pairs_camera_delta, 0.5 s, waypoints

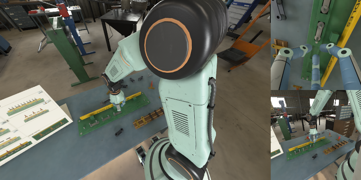R -108 114 617, 3 70 71, -17 -70 69, 21, tips 0 -19 147, 16 9 147, -16 9 147. Base. Head -28 52. Camera 643, 0 -62 -79

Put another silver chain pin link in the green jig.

position x=+98 y=-122 z=+87 rotation rx=+2.7 ry=+1.9 rz=+2.6 grip=+1 thumb thumb_x=+0 thumb_y=+0 thumb_z=+0 index index_x=+0 index_y=+0 index_z=+0 middle middle_x=+0 middle_y=+0 middle_z=+0 | base forward=+0 left=+0 turn_left=+0.0
